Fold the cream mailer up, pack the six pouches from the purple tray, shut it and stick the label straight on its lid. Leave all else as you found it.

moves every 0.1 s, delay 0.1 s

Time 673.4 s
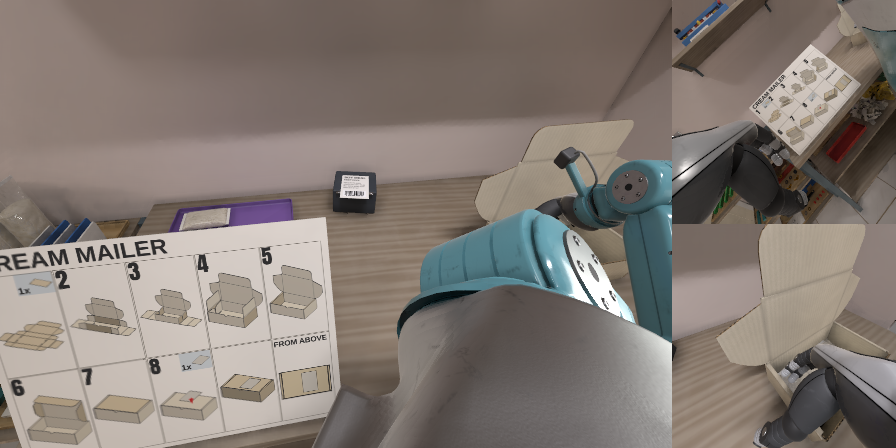C541 R585591352442578523568531566075t515502625i521592626m504592625e589588265 L409566209501599514499514401049t515485624i521421625m504421626e422562123 E438540

R451500504497484508500
R448500507494485506500
R447501509492486504500
R447501511492486503500e510489535
R446501511491486502500e513483537
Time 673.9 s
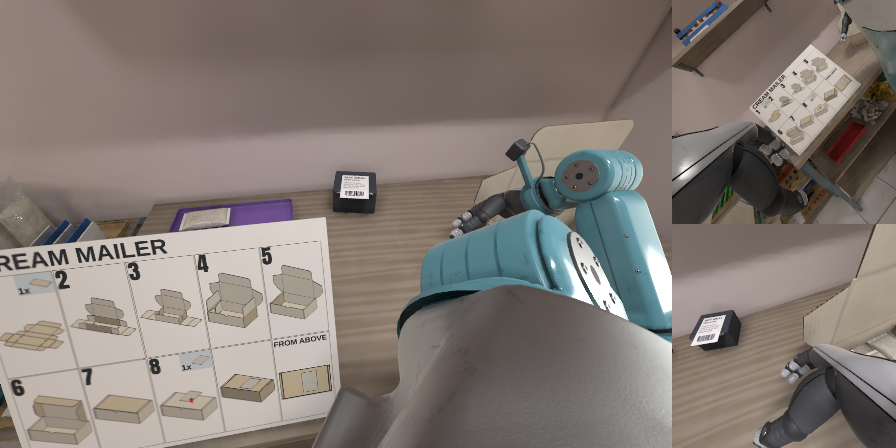C541 R558591354429570499543545579075t515502625i521592626m504592625e590589276 L409566209501599514499514401049t515485624i521421625m504421626e422562123 E438540

R447502510491486501500e507484544
R446502511491486502500e499489549
R446502511492487502500
R446502511494488501500
R446501511497489500500
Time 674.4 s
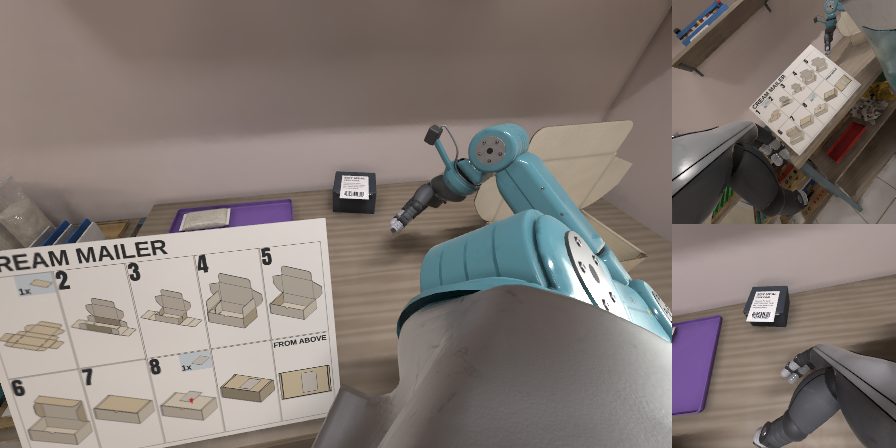C541 R532592358430566471522558579075t515502625i521592626m504592625e592582300 L409566209501599514499514401049t515485624i521421625m504421626e422563123 E438540

R446501512499490499500
R446502512503491498500
R447502512506492497500
R447502512509494496500
R446501512511495496500
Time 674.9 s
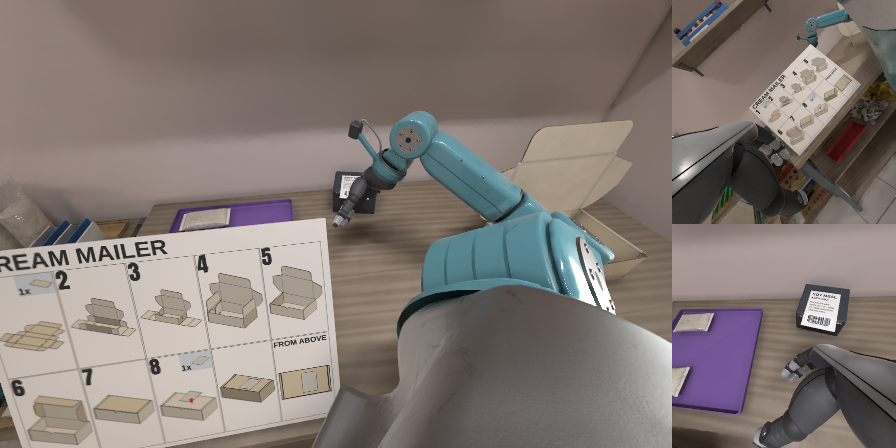C541 R500593365440567456507558581075t515502625i521592626m504592625e582574325 L409566209501599514499514401049t515485624i521421625m504421626e422563123 E438540

R446501512512495497500e474462539
R446502512513495497500e469452538
R446504509513495496500
R446505506514494496500
R446508501515494495500e441429524
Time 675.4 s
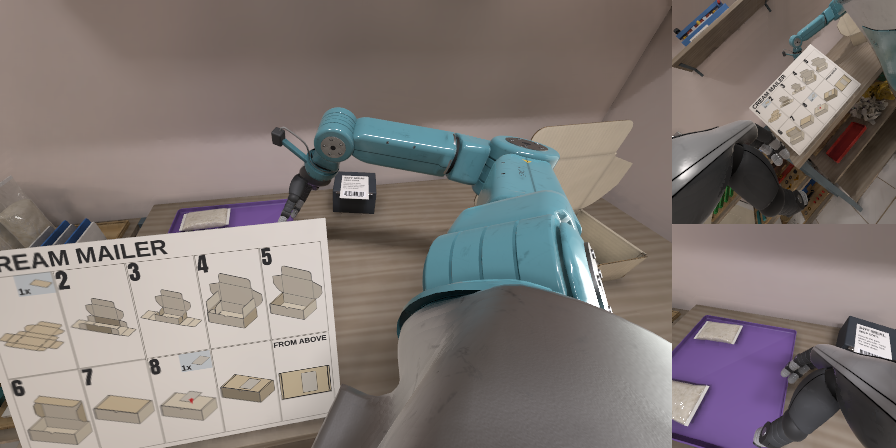C541 R471595371451580466502540592075t515502625i521592626m504592625e566551347 L409566209501599514499514401049t515485624i521421625m504421626e422563123 E438540

R447511495516493495500e429441514
R446515489516492495500e423459506
R447516486516492494500e423474499
R451516484515493495500e428488494
R456516484514494496500
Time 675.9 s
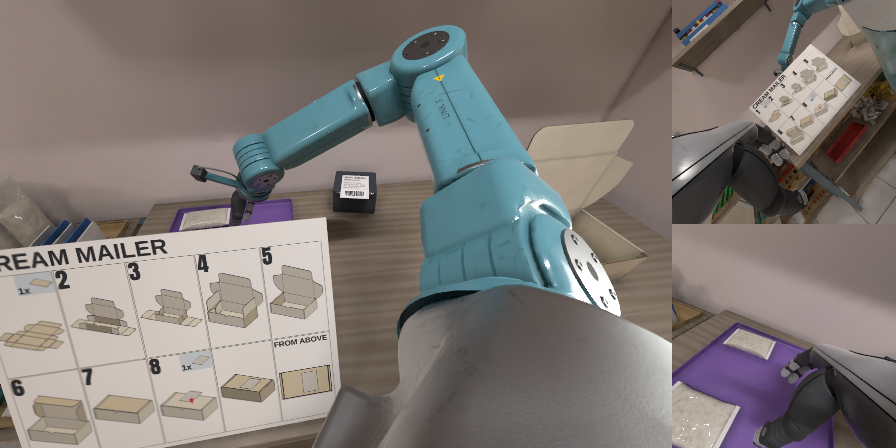C541 R444602369465592485492513599075t515502625i521592626m504592625e529523354 L409566209501599513499514401049t515485624i521421625m504421626e422562123 E438540

R466513487510495497500
R480509491505497498500
R491505496502499499500
hold
hold
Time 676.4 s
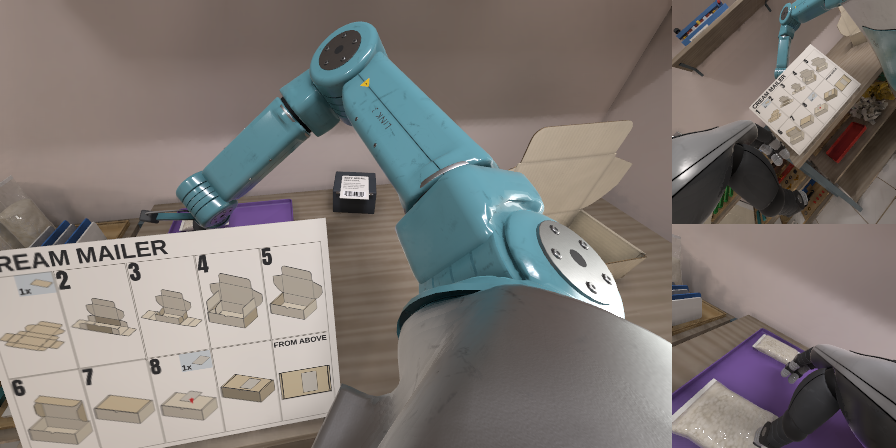C541 R429609364471596497486499599075t515502625i521592626m504592625e507523350 L409566209501599514499514401049t515485624i521421625m504421626e422563123 E438540

R500500500
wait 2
R491503492502499496500
R482506483503498492500
R478508479503498491500e465506485
R481509480503498492500e473513489
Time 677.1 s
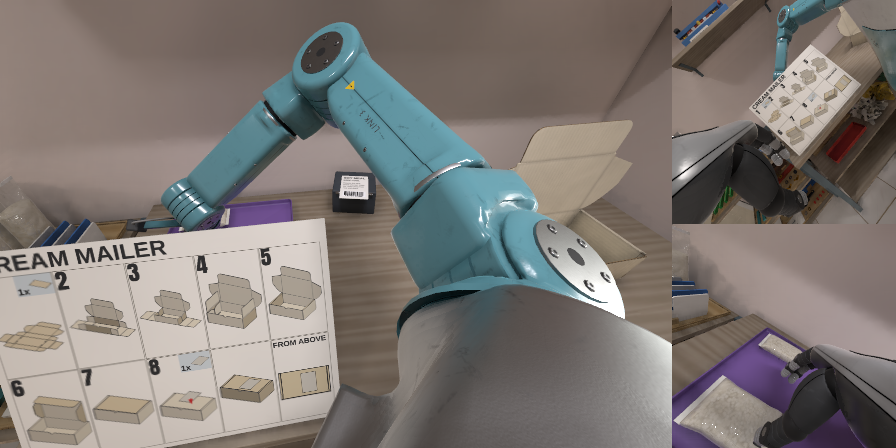C541 R425610361476597499484498599075t515502625i521592626m504592625e500523347 L409566209501599514499514401049t515485624i521421625m504421626e422563123 E438540

R487513485e482517494
R493517491e491520499
R498518496500500500500e496518501
R500514499e498513501
R500508500
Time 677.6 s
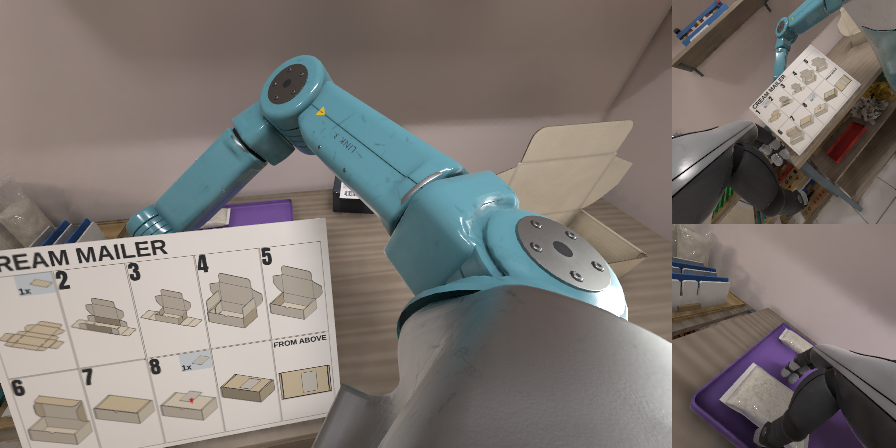C541 R420618354484599501482496598075t515502625i521592626m504592625e491531344 L409566209501599514499514401049t515485624i521421625m504421626e422563123 E438540

hold
hold
hold
Rt500503499i500496499m500495500
hold
Rt500504500i500496500m500495500
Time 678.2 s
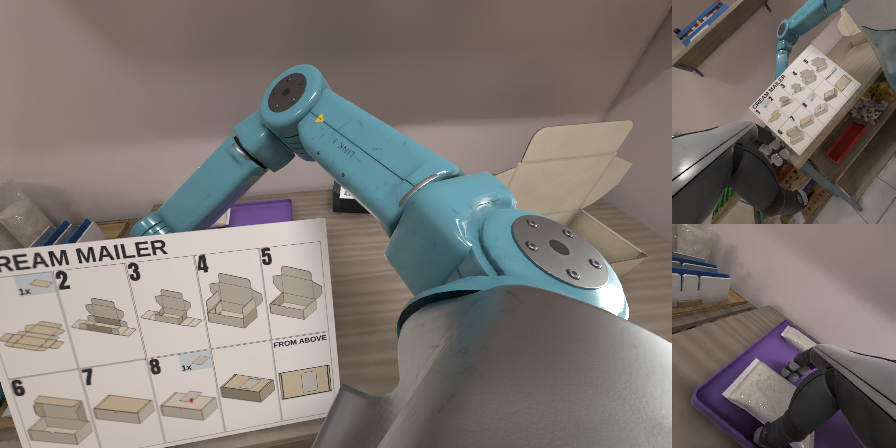C541 R420620354484599501482496598074t515502625i521591625m504591625e491533344 L409566209501599514499514401049t515485624i521421625m504421626e422563123 E438540

Rt500501500i500493500m500499500
hold
Rt500511500i500494500m500497500
Rt501523499i500489500m500494499
Rt502532497i500484499m500491499
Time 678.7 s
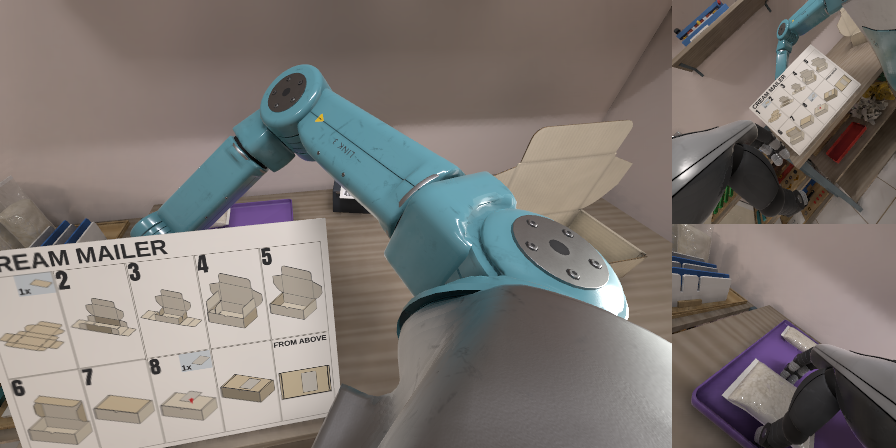C541 R420620354484599501482496598069t515502624i521586625m504588625e491533344 L409566209501599514499514401049t515485624i521421625m504421626e422563123 E438540

Rt502529497i499482499
Rt502529497i499480499m500489499
hold
Ri500480498
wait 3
R500499500
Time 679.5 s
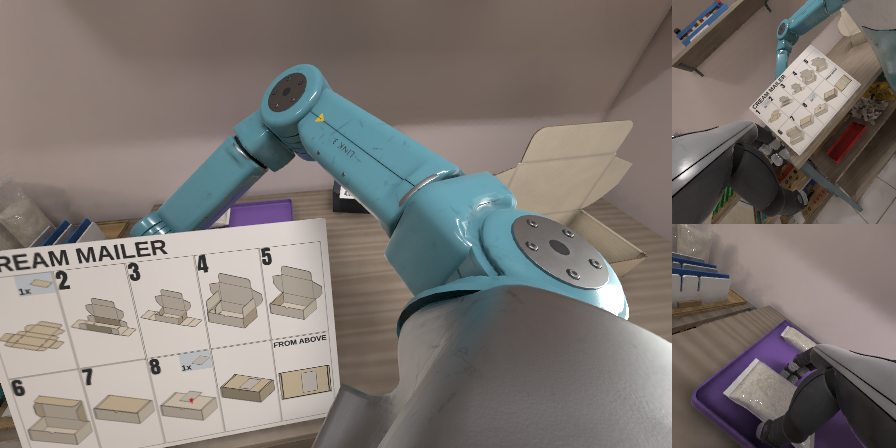C541 R420619354483599501482496598065t516506624i521586625m504587626e491533344 L409566209501599514499514401049t515485624i521421625m504421626e422563123 E438540

R500494500
R501488501
R506482504
R512479508
R515479511
